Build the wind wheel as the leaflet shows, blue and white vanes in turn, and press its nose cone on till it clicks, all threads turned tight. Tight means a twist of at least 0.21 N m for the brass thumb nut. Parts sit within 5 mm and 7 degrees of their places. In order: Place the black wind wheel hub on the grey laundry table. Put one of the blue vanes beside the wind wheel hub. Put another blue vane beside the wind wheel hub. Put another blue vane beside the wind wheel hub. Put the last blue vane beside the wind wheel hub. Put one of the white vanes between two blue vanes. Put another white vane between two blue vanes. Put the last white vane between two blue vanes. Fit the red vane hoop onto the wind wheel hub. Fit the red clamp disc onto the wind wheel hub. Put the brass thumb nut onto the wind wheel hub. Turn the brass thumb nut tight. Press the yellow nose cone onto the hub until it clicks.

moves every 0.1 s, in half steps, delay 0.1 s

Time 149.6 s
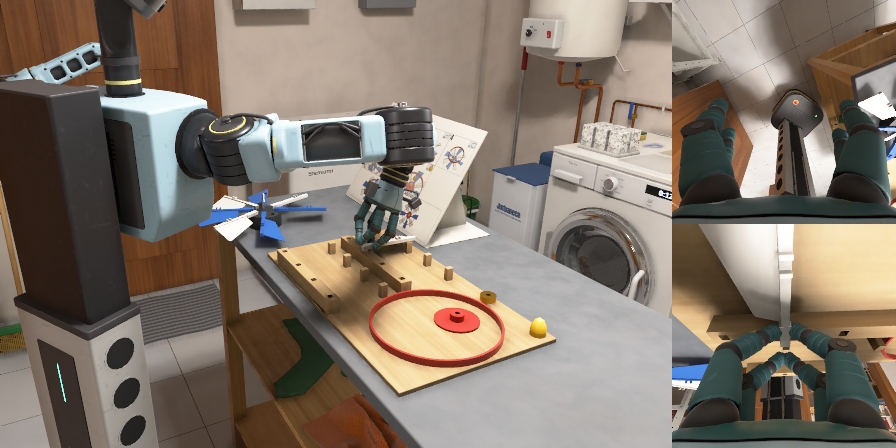C522 R516623532462590478544497410005t518491630i519512631m481505630r481496630e525553471 L361585622500600500600500504111t519566631i519434631m481434631r481566631e303560582

R492420505502504500500
R472414524502516498500e496472500
R449420547502532496500e495466510
R415438577503550492500
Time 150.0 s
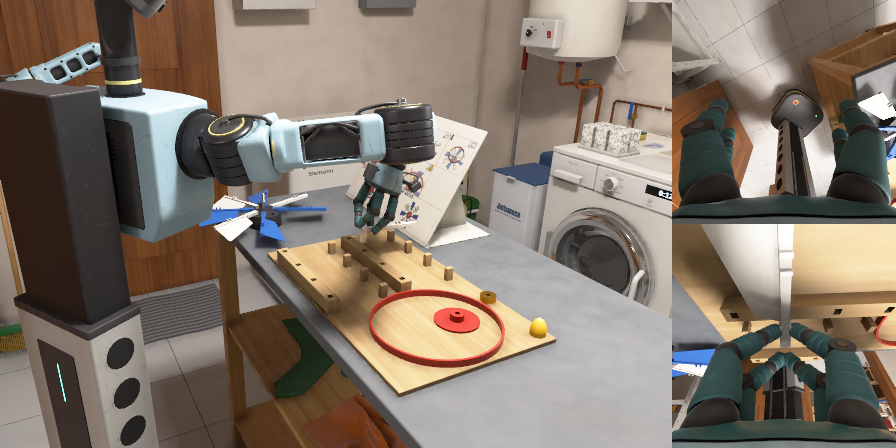C522 R515613533462590480542498409005t518491630i519512631m481505630r481496630e525550469 L361584622500600500600500504111t519566631i519434631m481434631r481566631e303560582

R389458601503566490500
R368476618503578488500
R359488625505584486500
R353494629503586486500e477446605
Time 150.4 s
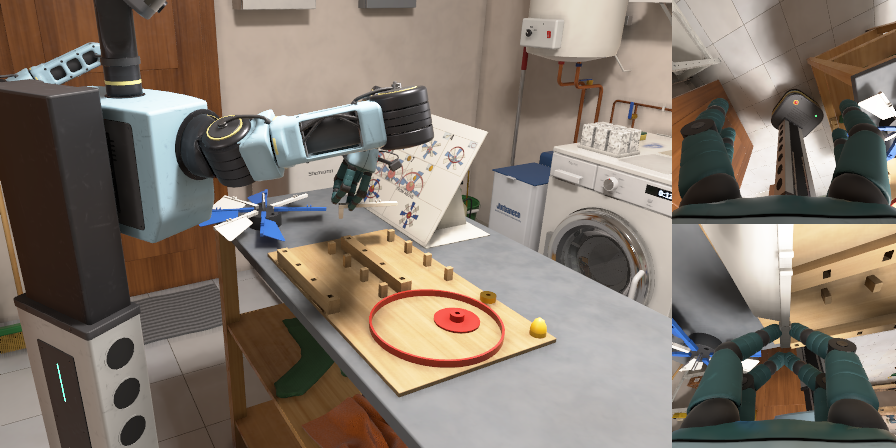C522 R501605547463593492513497401005t518491630i519512631m481505630r481496630e524545476 L361584622500600500600500504111t519566631i519434631m481434631r481566631e303560582

R353496629503588486500
R353498631501588486500
R355502627501584486500
R372512612501574488500
